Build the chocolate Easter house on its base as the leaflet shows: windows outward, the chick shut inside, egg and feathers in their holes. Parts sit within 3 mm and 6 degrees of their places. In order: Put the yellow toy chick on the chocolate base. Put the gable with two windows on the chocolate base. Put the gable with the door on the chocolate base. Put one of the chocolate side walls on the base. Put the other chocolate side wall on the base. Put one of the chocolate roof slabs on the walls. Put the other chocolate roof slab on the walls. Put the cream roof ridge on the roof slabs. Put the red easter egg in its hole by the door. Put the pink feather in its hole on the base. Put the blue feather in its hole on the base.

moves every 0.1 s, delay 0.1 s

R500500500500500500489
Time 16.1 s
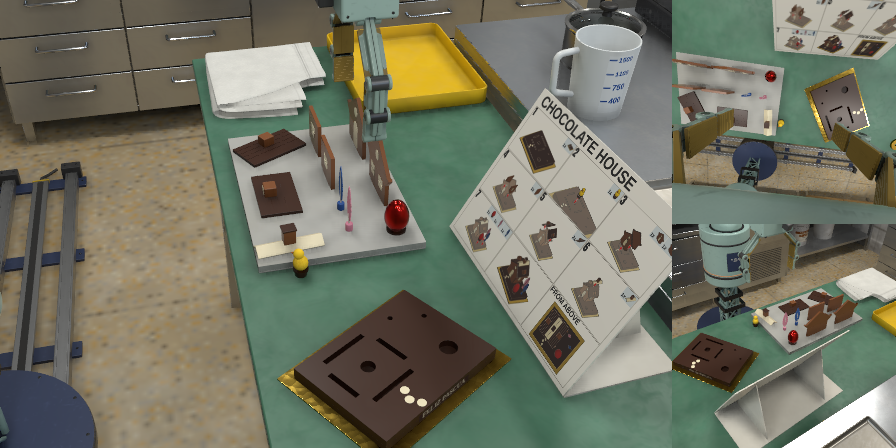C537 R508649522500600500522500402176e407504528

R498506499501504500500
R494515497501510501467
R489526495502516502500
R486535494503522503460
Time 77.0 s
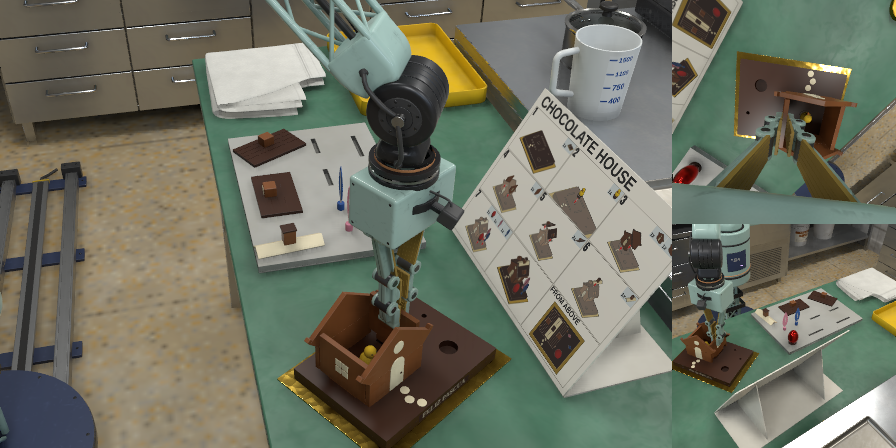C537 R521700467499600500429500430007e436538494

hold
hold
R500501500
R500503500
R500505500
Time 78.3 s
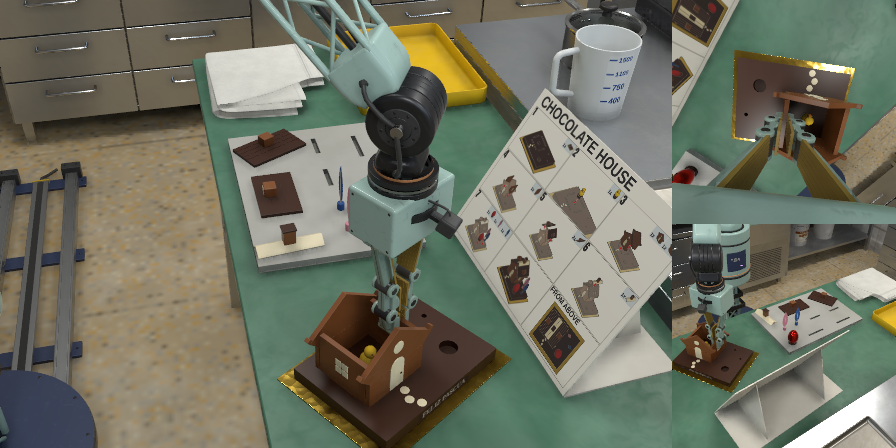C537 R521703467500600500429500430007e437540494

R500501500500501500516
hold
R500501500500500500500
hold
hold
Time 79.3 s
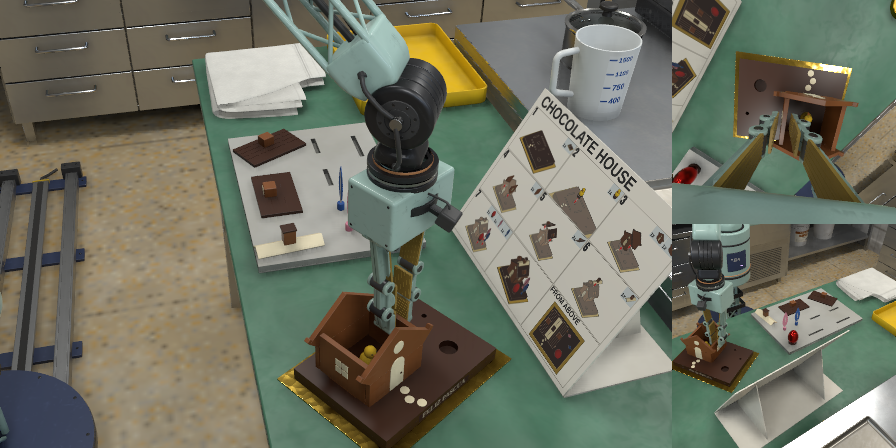C537 R520699467500600500428500431023e435537494

R490469521500494502500
R484475535500490502507
R479485544500488503500
R477494547500487504504
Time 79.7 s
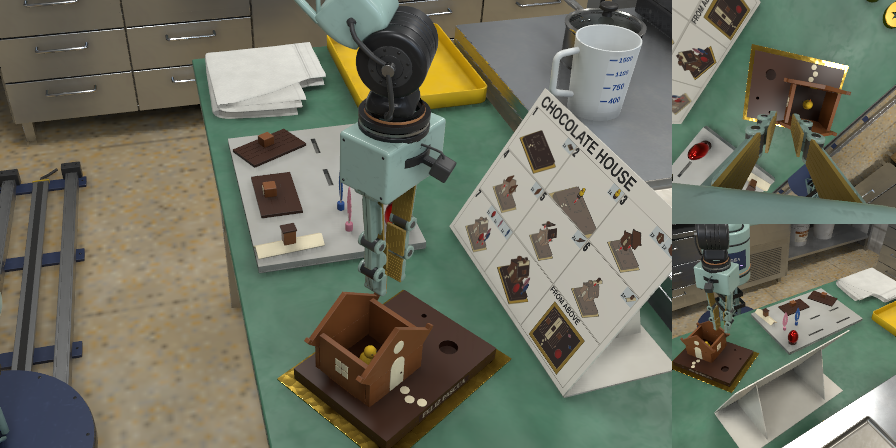C537 R516686476499600500435499424030e428527501

R477501548500486505500
R477504548500486505503
R477506548501486504500
R477508548501486504504
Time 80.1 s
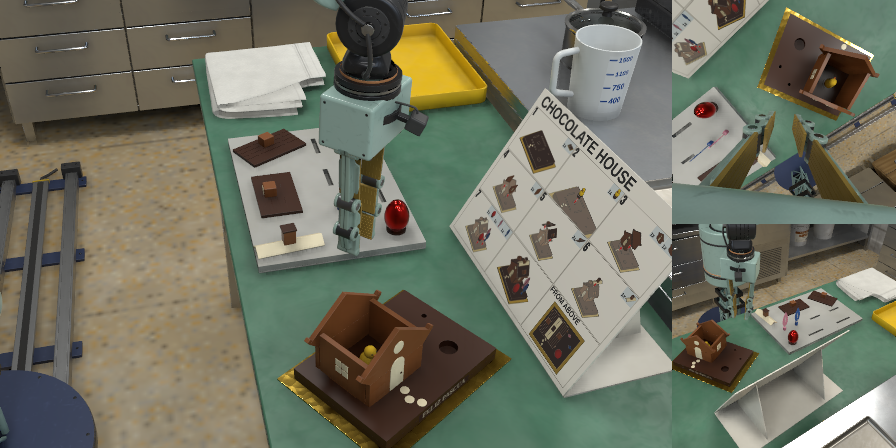C537 R507685497495600498452496413037e425521514

R477510547502487505500
R477511547502487505503
R477510547502487504500
R477509548502486504504
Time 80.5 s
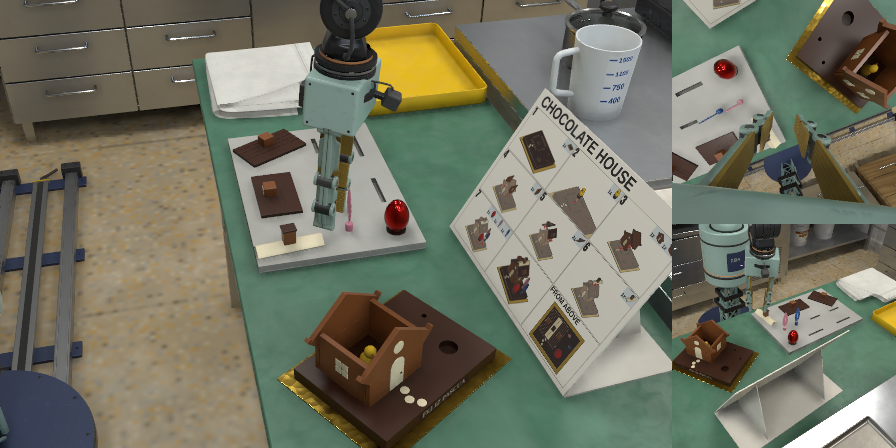C537 R497689518491600497471494404044e424519526

R478510547502486504500
R478511547503487504503
R477511547503488505500
R477511547503487505504
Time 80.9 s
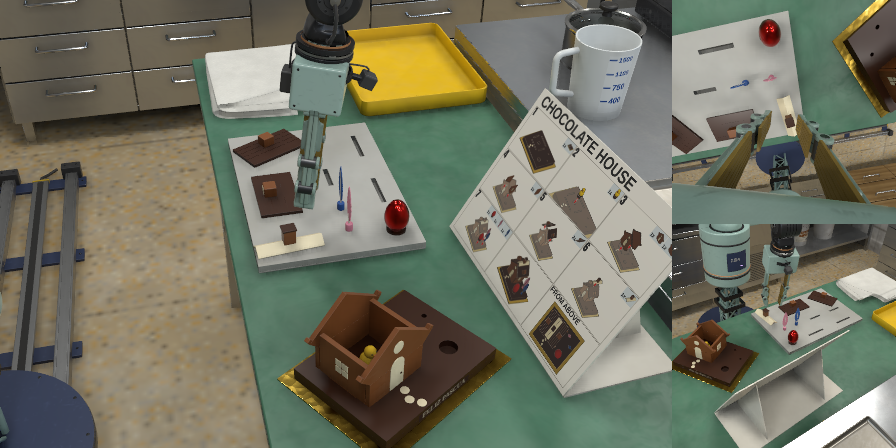C537 R487693539487599496492494400051e423518539

R478512547503487504500
R478513546503487504500
R480514542503489504500
R483514536503491503500
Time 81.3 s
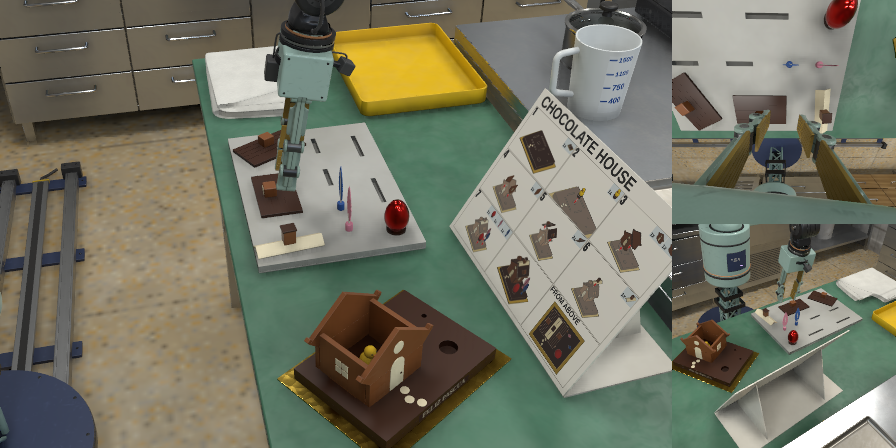C537 R477698559482598494512497401055e424520552

R488514523503494502500
R493513510502497502503
R498509502502499501500
R500504501
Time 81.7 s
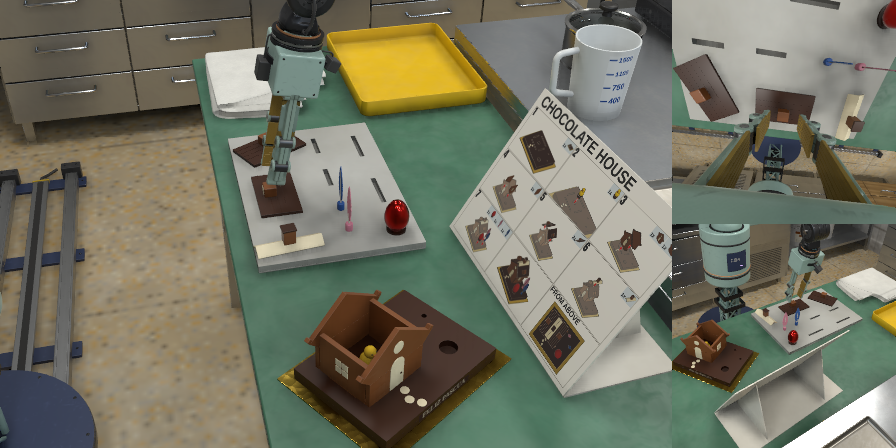C537 R472704570480598494522498403055e425523560

R500501500
hold
hold
hold
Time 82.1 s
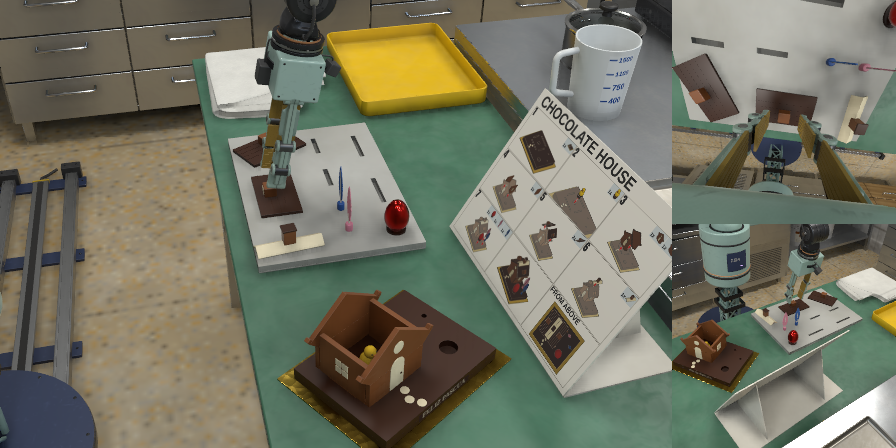C537 R472705570480598495522500403058e426524560

R500501500
hold
hold
hold
R498508500500500500493
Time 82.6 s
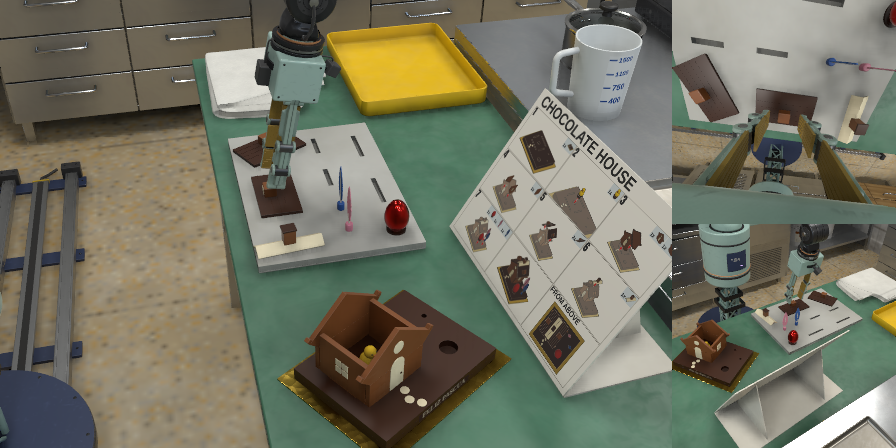C537 R472705570480598495522500403058e426524559

R497517499500501500483
R497519499
R497514499
R498507500
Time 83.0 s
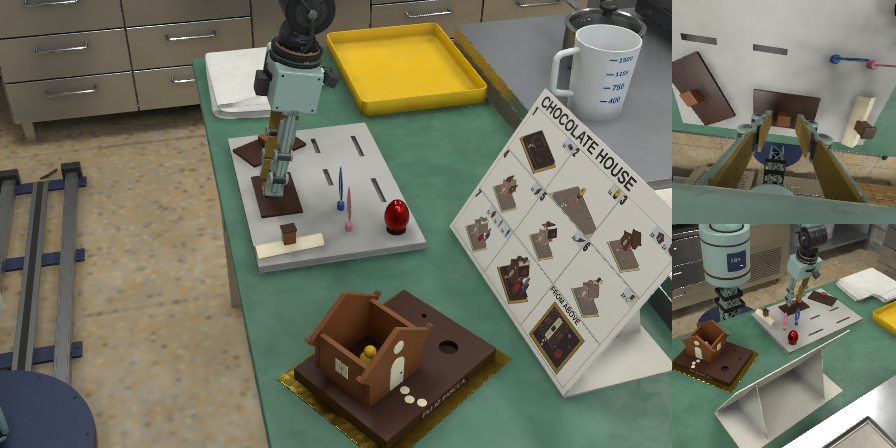C537 R471711570479598495521500402042e429527560

hold
hold
R500500500500500500494
hold
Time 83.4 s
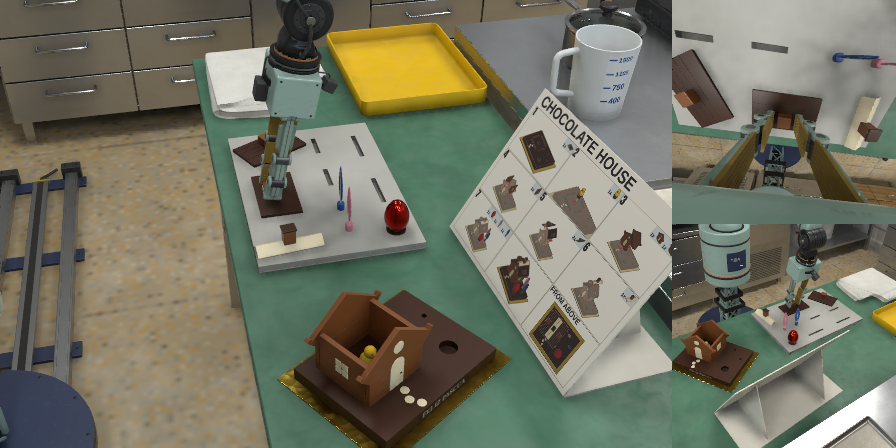C537 R470713570480598495521500402041e430528560

hold
hold
R500500500500500500486
hold
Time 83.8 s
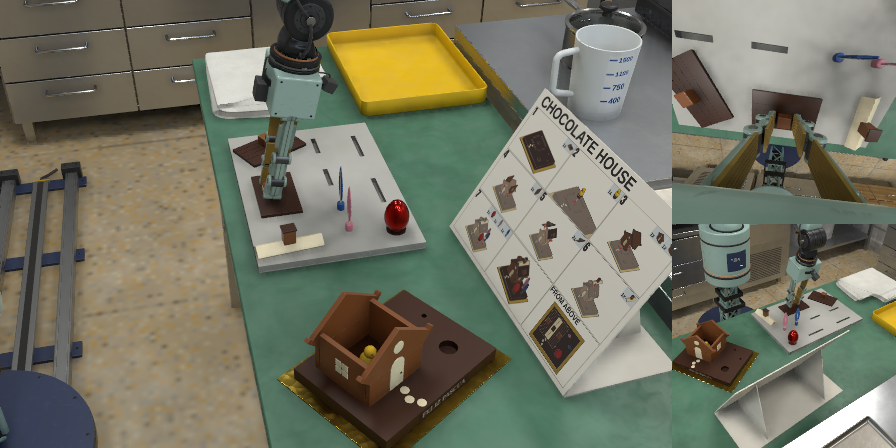C537 R470713570480598495521500402035e430528560

hold
hold
R500500500500500500494
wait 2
R500489499
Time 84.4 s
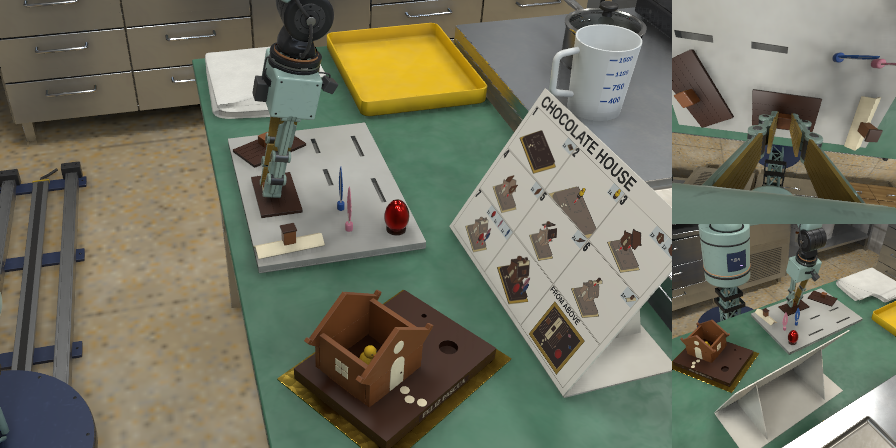C537 R470713570480598495521500402025e430528560

R501478497501499500500
R502466487502498499500
R505462476502497498500
R508464465503496497500
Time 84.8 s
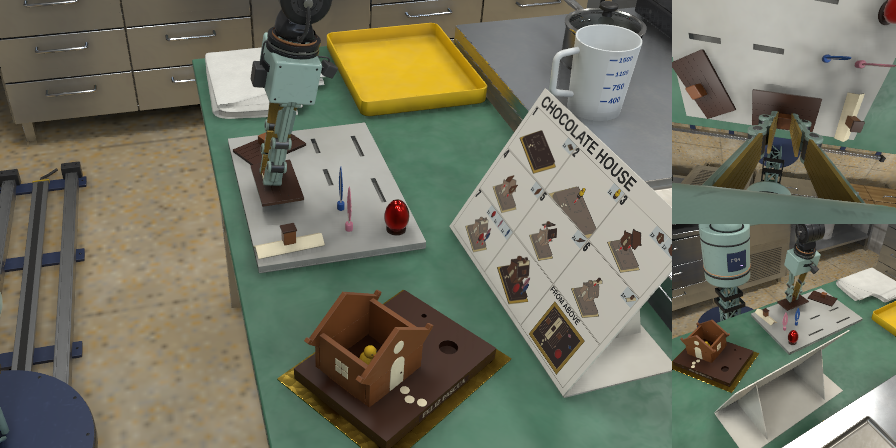C537 R471702566481598497524501403025e425522557

R511471458504495496500
R512477453504495495500
R511480451503495495500
R511484450503494494500
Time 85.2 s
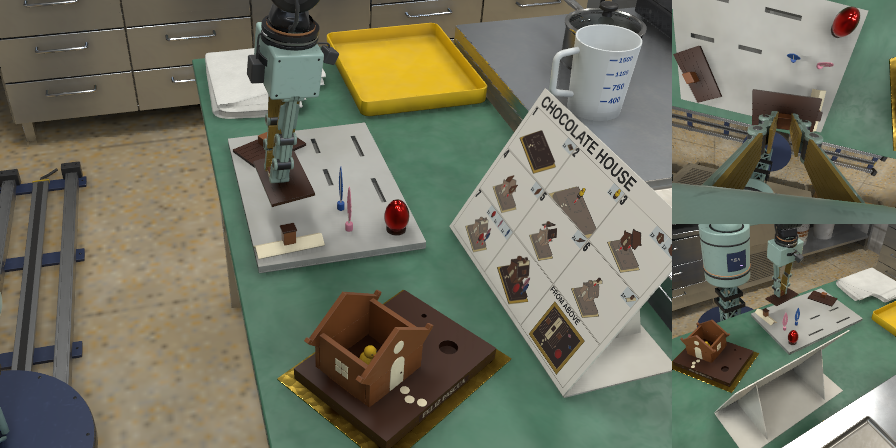C537 R475690547489599503531506405025e416512542

R512487449503493494500
R512488448503494494500
R512489448502494494500
R512490449502494493500
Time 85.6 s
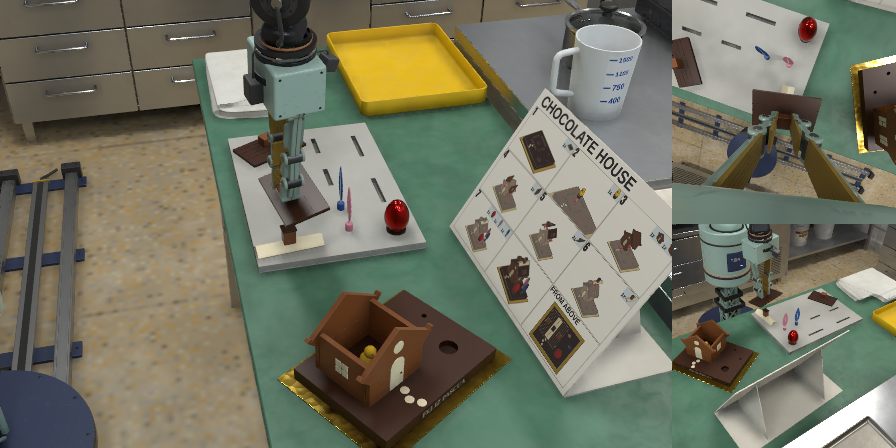C537 R480684524497600509541509409025e411507526

R513490449502494493500
R513490448502494493500
R512490448503494493500
R512490448503494492500
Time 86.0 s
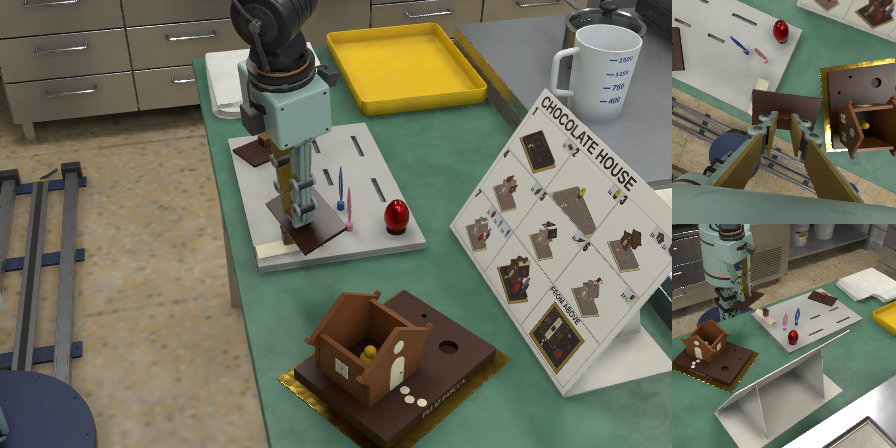C537 R486680502506599514551509414025e407506511

R512490448502495492500
R512491449502495493500
R512492449502494493500
R513495448502494492500
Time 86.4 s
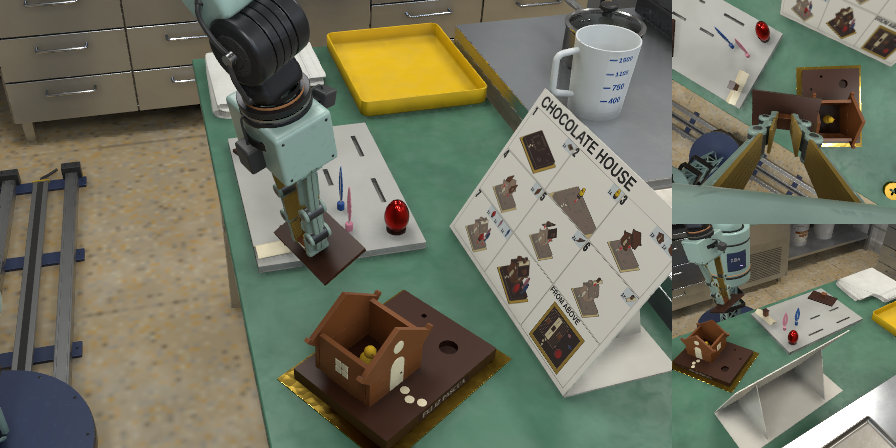C537 R491675479514597520559508420025e404507496

R513498448502495492500
R513503448502495491500
R512511450501495491500
R509521459501496493500
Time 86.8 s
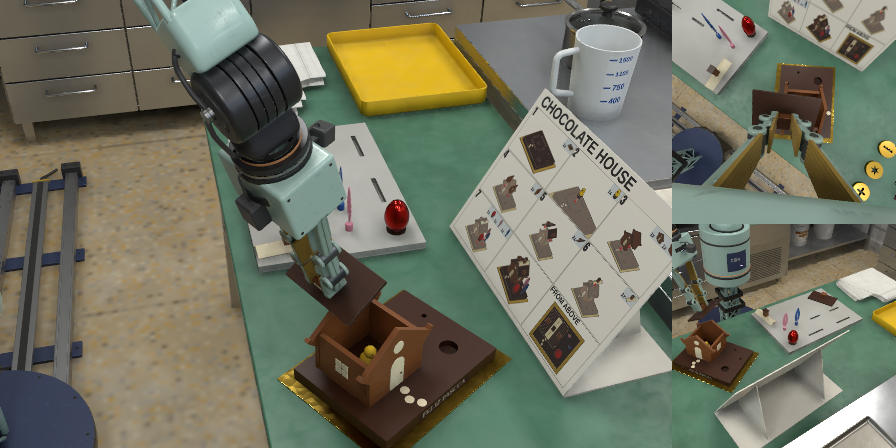C537 R496676456523594526567504426025e404513480

R507528472500498495500
R505526487499499496500
R503517498
R502508503
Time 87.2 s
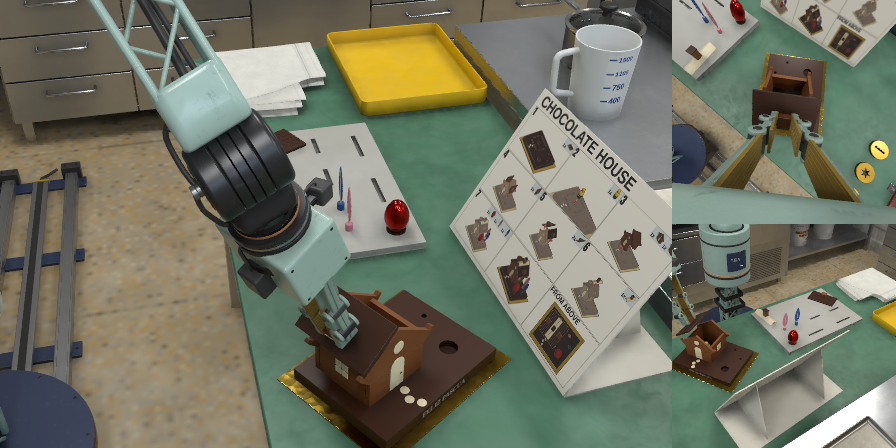C537 R498686445527592529570501429025e408523468

R501504503
hold
hold
hold
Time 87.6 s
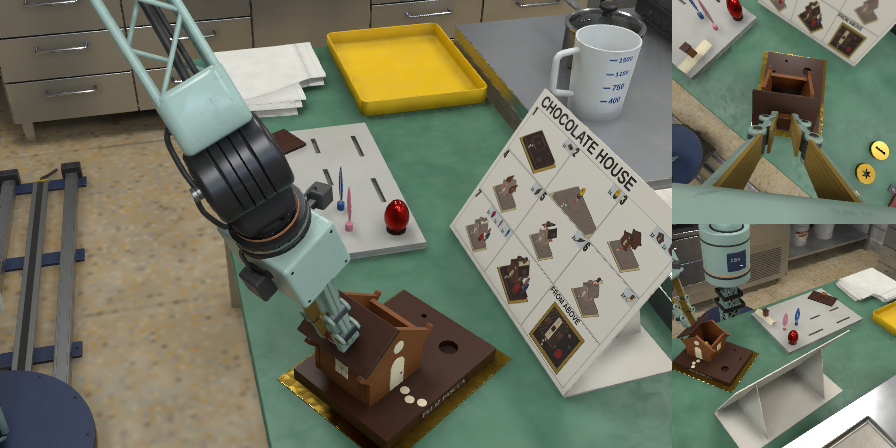C537 R499688446528592527570500429025e409523468

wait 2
R501500500
R501501501500501500500
R501502502
R502503502
R502504502
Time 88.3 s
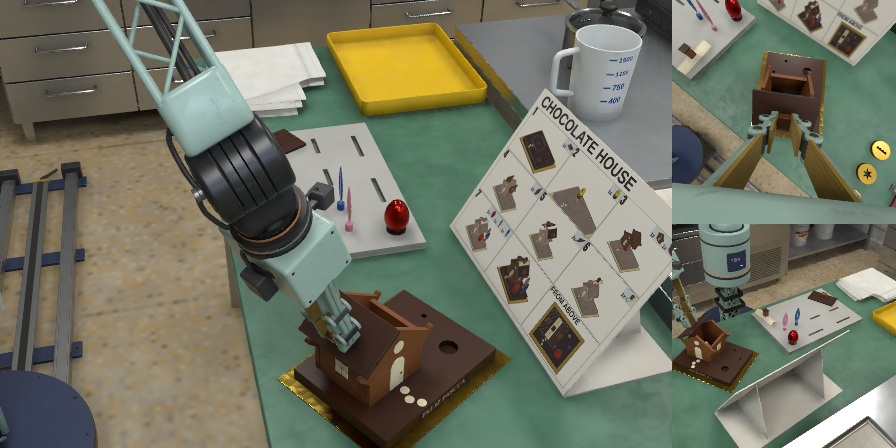C537 R499688446528592527569500428025e409523468

R502504502
R502504502
R502504502
R501503502
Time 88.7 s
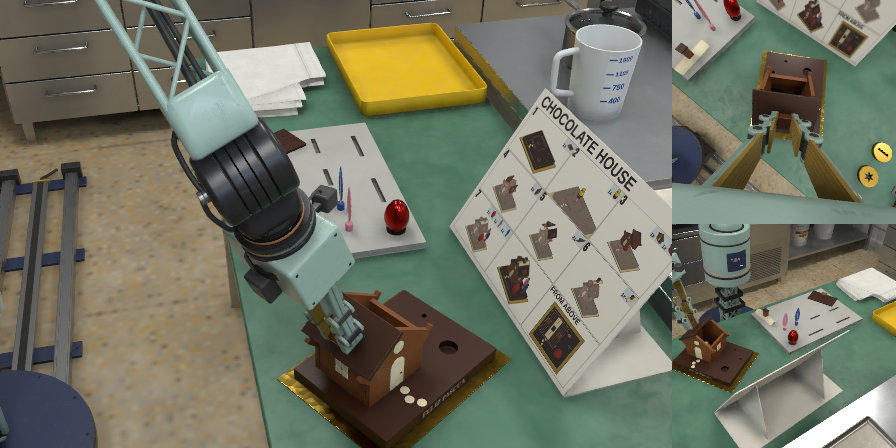C537 R500690447528592527569500428025e411524468

R500501501
hold
hold
R500500500500500500516
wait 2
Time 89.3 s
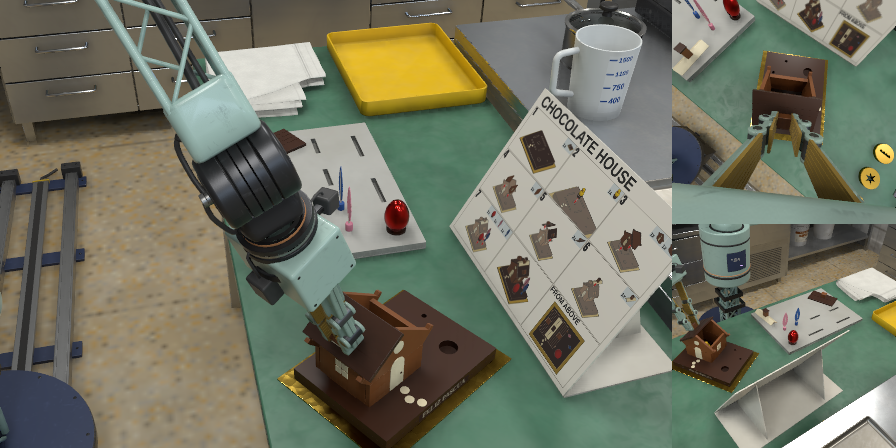C537 R501691448528592527569500428025e411525468

hold
hold
hold
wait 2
R498490497
